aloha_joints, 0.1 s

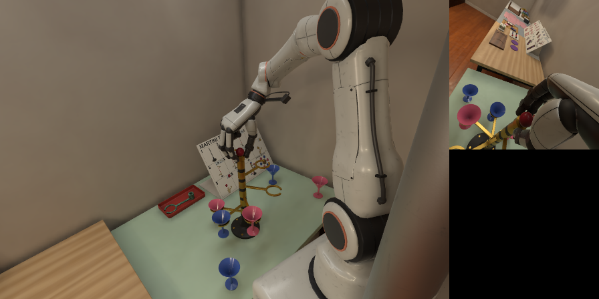R joints 19 11 105 11 92 -141, 517 -21 362, -2 3 -100, 15 99 3, 23, tips 20 44 176, 33 88 178, 9 88 177, -15 61 79, -31 60 72. Torso joints 576. Base. Camera -106 367 790, 78 -41 -48, -51 -86 -9
[0.339, 0.192, 1.838, 0.193, 1.609, -2.468, 0.17, 0.020, 0.044, 0.176, 0.033, 0.088, 0.178, 0.009, 0.088, 0.177, -0.015, 0.061, 0.079, -0.031, 0.060, 0.072, 0.576, 0.000, 0.000, 0.000]

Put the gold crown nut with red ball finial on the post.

[0.360, 0.032, 2.030, 0.406, 1.274, -2.070, 0.06, 0.022, 0.054, 0.174, 0.033, 0.084, 0.177, 0.009, 0.083, 0.175, -0.015, 0.062, 0.079, -0.031, 0.059, 0.073, 0.576, 0.000, 0.000, 0.000]
